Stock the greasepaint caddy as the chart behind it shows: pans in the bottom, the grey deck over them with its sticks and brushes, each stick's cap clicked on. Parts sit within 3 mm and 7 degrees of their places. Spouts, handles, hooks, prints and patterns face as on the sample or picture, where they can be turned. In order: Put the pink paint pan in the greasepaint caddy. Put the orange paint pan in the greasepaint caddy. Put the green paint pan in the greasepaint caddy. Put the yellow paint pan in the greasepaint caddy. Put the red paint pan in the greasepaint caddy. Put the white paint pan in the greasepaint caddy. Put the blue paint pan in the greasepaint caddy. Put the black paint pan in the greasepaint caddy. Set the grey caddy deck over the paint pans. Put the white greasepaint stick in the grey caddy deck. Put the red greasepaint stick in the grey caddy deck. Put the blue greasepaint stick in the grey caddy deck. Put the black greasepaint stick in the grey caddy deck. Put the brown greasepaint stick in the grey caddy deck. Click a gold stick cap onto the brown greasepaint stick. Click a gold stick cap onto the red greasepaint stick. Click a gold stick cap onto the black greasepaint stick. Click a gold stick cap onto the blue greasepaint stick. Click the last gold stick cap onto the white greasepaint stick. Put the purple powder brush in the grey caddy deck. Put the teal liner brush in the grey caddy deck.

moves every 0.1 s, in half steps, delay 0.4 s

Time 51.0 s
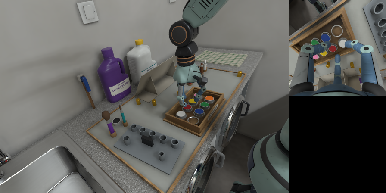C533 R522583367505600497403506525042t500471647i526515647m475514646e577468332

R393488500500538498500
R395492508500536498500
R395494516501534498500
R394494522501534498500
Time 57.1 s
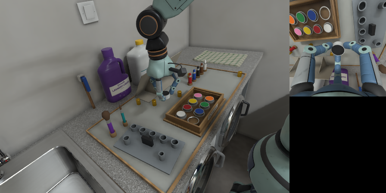C533 R512575366506599509403508475033t500476647i521513647m478512646e576468330

R557572490501468496500
R541578492501472498500
R524566496500482498500
R510550498500490498500
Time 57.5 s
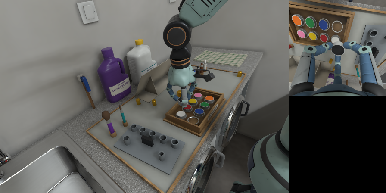C533 R530588364506599512415511448033t500476647i521513647m478512646e583466328

R502528500
R500510500500498500500
hold
hold
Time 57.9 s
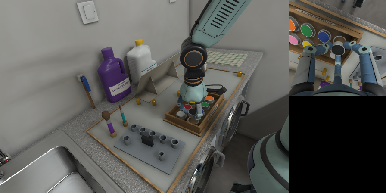C533 R534601363506599513422513438033t500476647i521513647m478512646e576468331

hold
hold
hold
hold
R500506498
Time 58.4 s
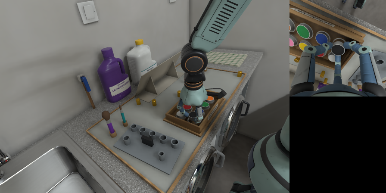C533 R534601363506599513423513438033t500476647i521513647m478512646e575468332

R501512498
R502514500
R500514500
Ri489491495m511494495
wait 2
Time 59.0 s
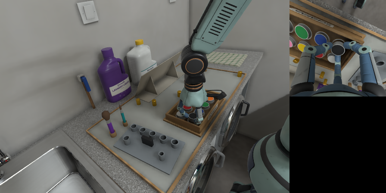C533 R534603363506599513423513438033t500476647i521513647m478512646e573469333

R500502500t500507498i492494497m508496497
R500502500498500500500t500502499i497498499m503498499
Rt500499500i501501500m499500500
R502498500t500497500i503502500m497502500
